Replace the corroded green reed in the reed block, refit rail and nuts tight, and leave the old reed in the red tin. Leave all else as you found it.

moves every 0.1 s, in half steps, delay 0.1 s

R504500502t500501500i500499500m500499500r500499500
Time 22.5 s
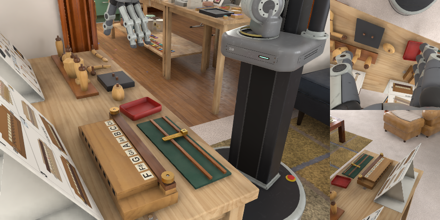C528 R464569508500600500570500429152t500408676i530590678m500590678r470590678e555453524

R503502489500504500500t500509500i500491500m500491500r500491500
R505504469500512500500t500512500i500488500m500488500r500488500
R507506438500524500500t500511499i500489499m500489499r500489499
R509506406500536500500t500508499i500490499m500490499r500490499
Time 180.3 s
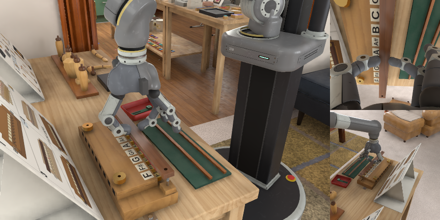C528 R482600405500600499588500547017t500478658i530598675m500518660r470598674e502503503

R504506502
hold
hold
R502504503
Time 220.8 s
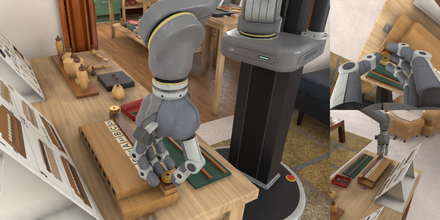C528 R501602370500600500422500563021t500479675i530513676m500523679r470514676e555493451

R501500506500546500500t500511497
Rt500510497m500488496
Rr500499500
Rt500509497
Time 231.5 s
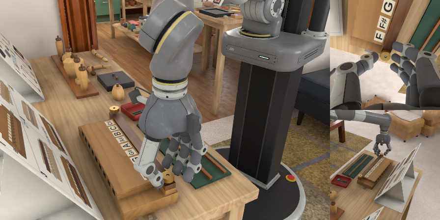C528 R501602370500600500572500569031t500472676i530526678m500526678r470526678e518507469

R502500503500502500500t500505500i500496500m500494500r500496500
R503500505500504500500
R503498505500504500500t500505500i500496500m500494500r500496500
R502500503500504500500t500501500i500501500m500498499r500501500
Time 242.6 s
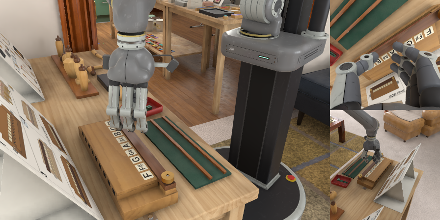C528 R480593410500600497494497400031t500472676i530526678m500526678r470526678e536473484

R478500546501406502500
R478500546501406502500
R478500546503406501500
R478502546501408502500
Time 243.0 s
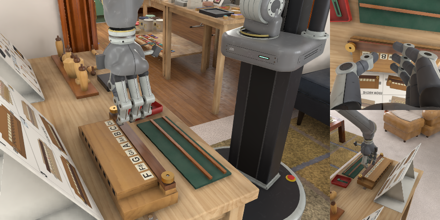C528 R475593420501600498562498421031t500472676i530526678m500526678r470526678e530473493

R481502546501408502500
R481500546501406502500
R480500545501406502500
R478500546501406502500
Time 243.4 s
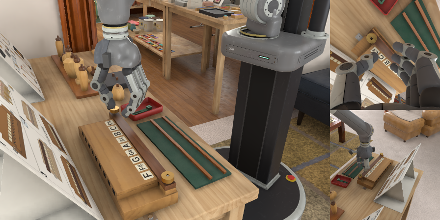C528 R470593430501600499598499482031t500472676i530526678m500526678r470526678e526473502

R479500547500406500500
R483504541500418500500
R489512528498442501500e451546515
R496516516498468501500e444552515
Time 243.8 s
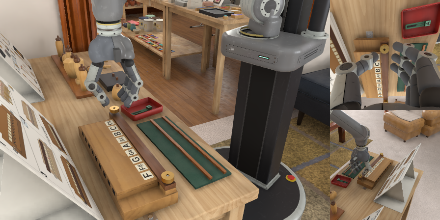C528 R465594439500600500589500546031t500472676i530526678m500526678r470526678e522474510

R499512510500488500500e455546499
R502508503
hold
hold
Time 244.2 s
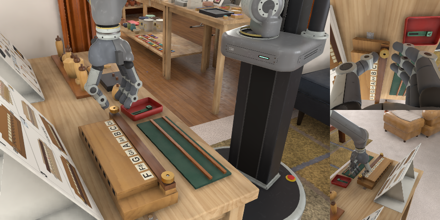C528 R464597440501600500584500554031t500472676i530526678m500526678r470526678e517478516

hold
R503510501
R502518499
R500522500
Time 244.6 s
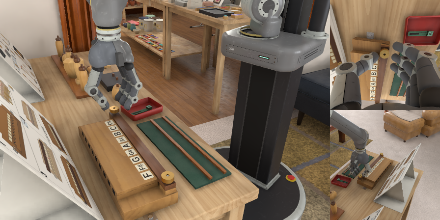C528 R464598440501600500584500554031t500472676i530526678m500526678r470526678e517478515

R499520503
R502512503499500503500
hold
R503498501
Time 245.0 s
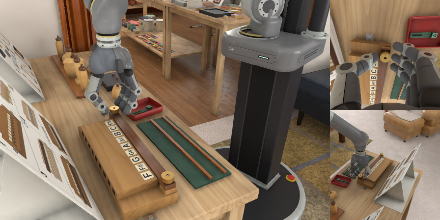C528 R464602440500600500584500554031t500472676i530526678m500526678r470526678e515480514

hold
Rt500504500i500497500m500496500r500496500
R504500502500502500500i500496500m500495500r500495500
Rt500504500i500496500m500495500r500495500
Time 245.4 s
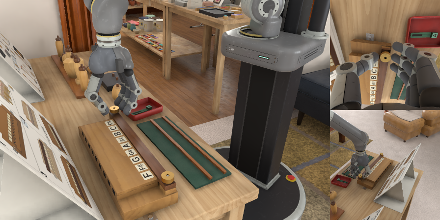C528 R464601440500600500584500554028t500473676i530525678m500525678r470524678e515480514

R503500501500504500500t500504500i500496500m500499500r500496500
R503500501500506500500t500503499i500499500m500498499r500499499
R503500501500508500500t500508497i500498499m500495498r500497498
R503500501498516501500t500512495i500496498m500492497r500495498
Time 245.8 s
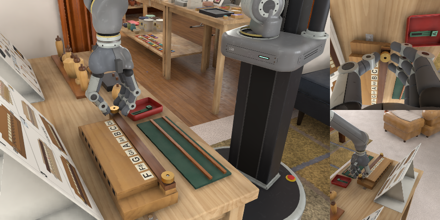C528 R464601440500600500586500550024t500476676i530521678m500523678r470520678e516480514

R503498501498536501500t500511496r500496499
R504498502500558500500i500496499m500491497r500496499
R504498502500580500500t500510497
R504498502498594501500m500490498
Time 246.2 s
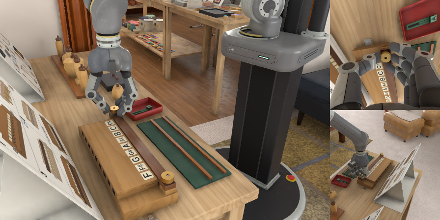C528 R463602440500600500598500518021t500479675i530517676m500523678r470515676e517479512

R505498501498600501500
R505498501500604500500t500510496i500499500m500489497r500499500
R505500501500604500500t500511496
R504498500500604500500r500499500
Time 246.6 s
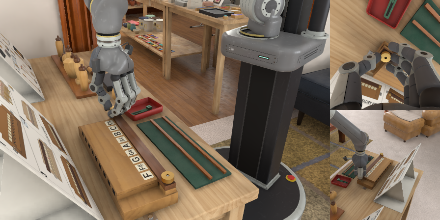C528 R464602440500600500582500443021t500479675i530516676m500523678r470514676e521476508

R504498500498604501500i500499500m500489497
R503500501498604501500
R503498501500606500500e490524460
R502498499500604500500r500499500
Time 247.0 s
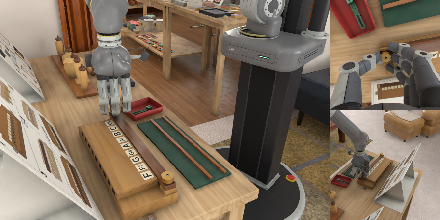C528 R464602441500600500515500401021t500479675i530515676m500523679r470513676e525474502

R502500499500604500500m500488496
R502498499498608501500
R502498499498608501500
R502498499500608500500
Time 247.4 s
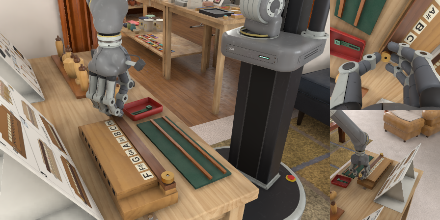C528 R464602440500600499437500422021t500479675i530515676m500523678r470513676e529472497

R500498500500610500500
R500498500500610500500
R501498502500610500500
R501500502500610500500
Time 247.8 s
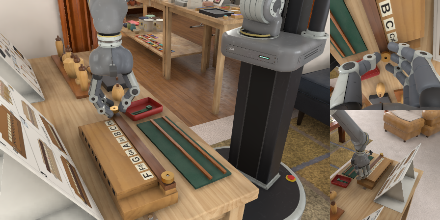C528 R464601440500600500400500496021t500479675i530515676m500523678r470512676e533472491

R501498502500608500500
R501498502500608500500
R499500503500610500500t500510497m500489497
R502498503500610500500
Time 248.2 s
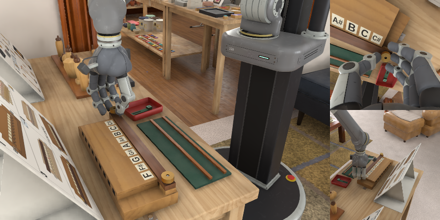C528 R464602440500600499431501572021t500479675i530515676m500523678r470512676e538472484

R502498503500610500500
R502500503500610500500t500509497r500501501e496540451
R502500503500612500500t500508497i500501501m500491497
R502498503500614500500t500506498i500502501r500502501
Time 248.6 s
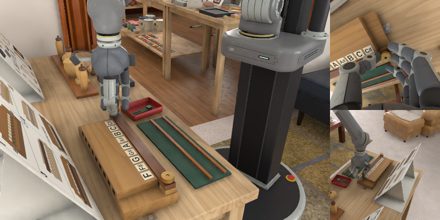C528 R464602440500600499509501600021t500479676i530515676m500523679r470513676e542474477

R502500503500612500500t500505499i500502501m500492498r500502501
R504500502500592500500t500504499i500502501m500493498r500502501
R504498502500550500500t500503499i500502501r500502501
Rt500503499i500502500m500494498r500502500
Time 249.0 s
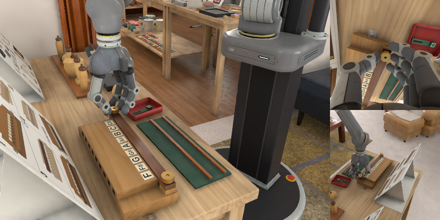C528 R464601440500600499574501567022t500478676i530517677m500523679r470515677e547477470

Rt500502499i500502500r500502500
Rr500502500
R504500502500498500500t500501499m500497499r500501500
R504500502500496500500t500501500i500499500m500499500r500499500
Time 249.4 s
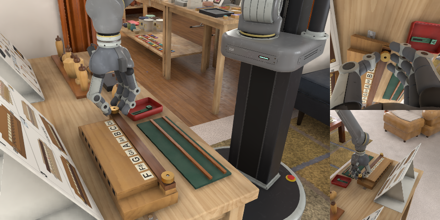C528 R464601440500600500576500565023t500477676i530519677m500523679r470517677e548477469

R501500502500482500500t500499500i500501500m500502500r500500499
R503500501500452500500t500498500i500502500m500503500r500502500
R504500502500422500500t500497500i500504500m500504500r500504500
R502500503501400502500t500496500i500505500m500504500r500507501
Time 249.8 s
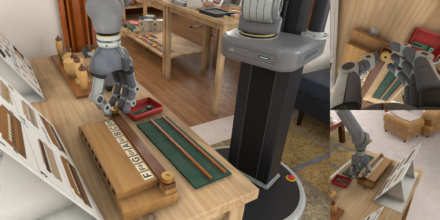C528 R464601440500600500556500583027t500475676i530520677m500525679r470518677e546477471

R502500503499390503500i500505501m500501500r500507501
R504500502500388500500
R504500502500390500500m500499499e449520517
R501500502500390500500i500501500
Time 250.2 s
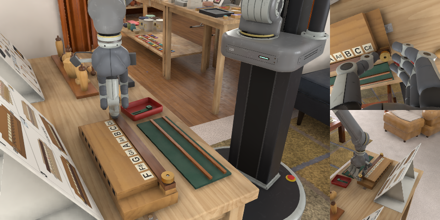C528 R464602440500600500475500597032t500472676i530525678m500527679r470525678e542474478

R502500503500390500500i500501500r500501500
R503500501500390500500
R504500502500392500500
R502500503500392500500
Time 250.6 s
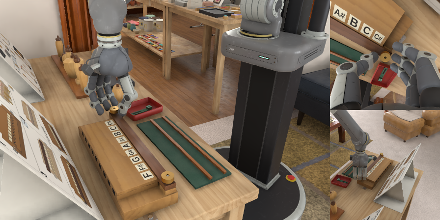C528 R464601440500600500411500545031t500472676i530526678m500526678r470526678e537472485

R502500503500390500500
R501500502500390500500
R503500501500390500500
R504500502500392500500
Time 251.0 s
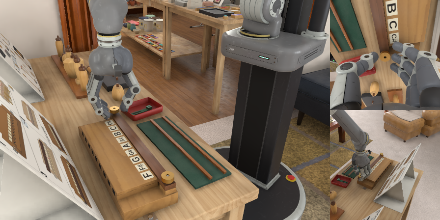C528 R464601440500600500407500462031t500472676i530526678m500526678r470526678e533472492

R502500503500392500500
R501500502500392500500
R501502502500394500500
R502502503500396500500
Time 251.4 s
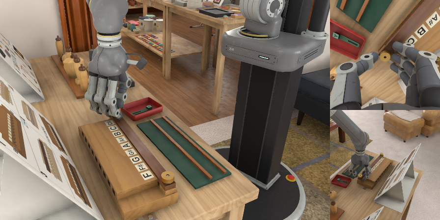C528 R464601440500600500467500406031t500472676i530526678m500526678r470526678e528473498

R502500503500396500500
R503500501500394500500
R503500501500394500500e453542507
R501500502500396500500
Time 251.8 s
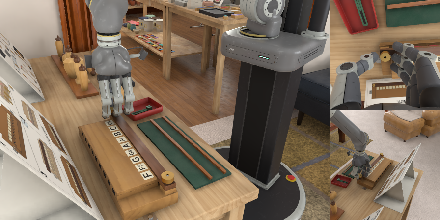C528 R464601440500600500537500407032t500472676i530526678m500526678r470526678e524474503

R501500502500396500500
R503502501500396500500
R504500500500398500500
R503500501498398501500
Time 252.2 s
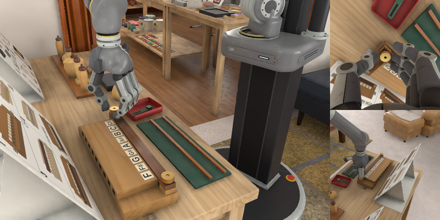C528 R464601440500600500596500472032t500472676i530526678m500527678r470526678e520477509

R503500501498400501500
R504500502500400500500e457546502
R503500501501420502500e453552507
R501500502500460500500
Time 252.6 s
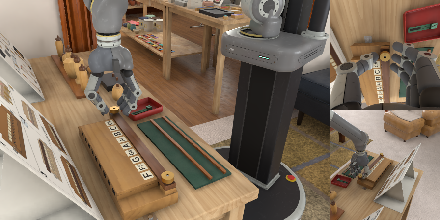C528 R464601440500600500589500546032t500472676i530526678m500527678r470526678e516480514

hold
hold
hold
R503500501498504501500t500506499i500495500m500496500r500495500
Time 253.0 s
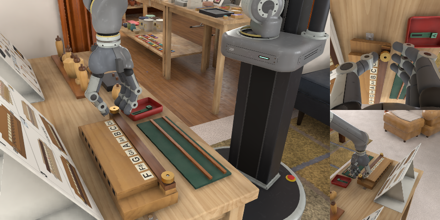C528 R464601440500600500584500555032t500472676i530526678m500527678r470526678e513482517

hold
R504500502501504502500t500506500i500495500m500496500r500495500
R504500502501506502500i500497500m500495500r500497500
R503500501500508500500t500504498i500498499m500498499r500499499
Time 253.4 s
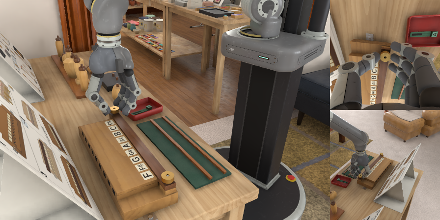C528 R464601440500600500585500552024t500476676i530521678m500523678r470521678e514481516

R503500501499516498500t500509496i500497498m500496498r500497498
R504500502498536501500t500513495i500495498m500494498r500495498
R504500502498560501500t500511496m500493498
R505500501500580500500t500511496i500497499m500492498
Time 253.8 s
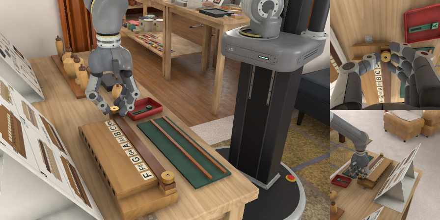C528 R464601440499600500595501533022t500478675i530517676m500524678r470517676e515481516

R505500501500594500500t500511496i500498500m500491498r500498500
R507498503500600500500i500498500r500498500
R507498503500602500500e491520461
R505500501500602500500t500511496m500490497
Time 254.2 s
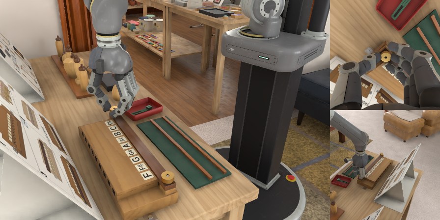C528 R463601440500600500593500462021t500479675i530514676m500524678r470514676e518478511

R507500500498604501500i500499500r500499500
R507498500498606501500
R506498499499606498500
R506500499500604500500t500510497
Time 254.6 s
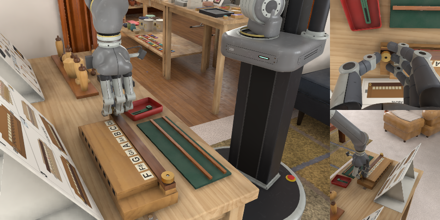C528 R464601441500600500537500407021t500479675i530513676m500524678r470513676e521476507

R506500499498604501500
R505498497498606501500t500509497i500501500m500491497r500501500
R503498498500606500500t500508498m500491498
R503500498500604500500t500507498i500502501m500492498r500502501
